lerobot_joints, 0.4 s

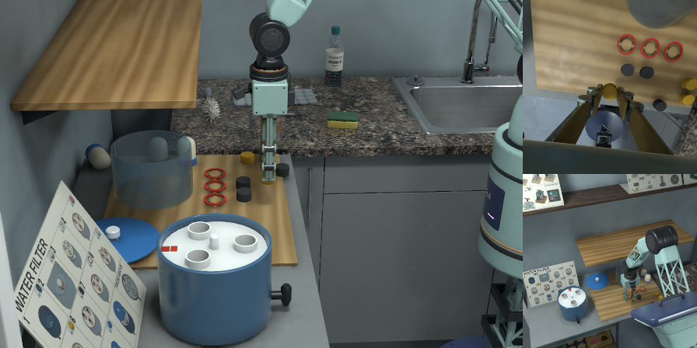R joints -4 36 113 -1 31 5, 727 40 112, 0 -1 -100, 0 -100 1, 37. Torso joints 216. Camera 837 1749 946, -5 -89 -45, -100 5 0
{"j1.pos": -3.6, "j2.pos": 36.2, "j3.pos": 113.1, "j4.pos": -1.4, "j5.pos": 30.7, "j6.pos": 4.8, "grip.pos": 21, "t1.pos": 216.2}

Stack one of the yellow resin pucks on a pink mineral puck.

{"j1.pos": -10.7, "j2.pos": 35.1, "j3.pos": 108.7, "j4.pos": 0.3, "j5.pos": 36.3, "j6.pos": 10.4, "grip.pos": 13, "t1.pos": 216.2}
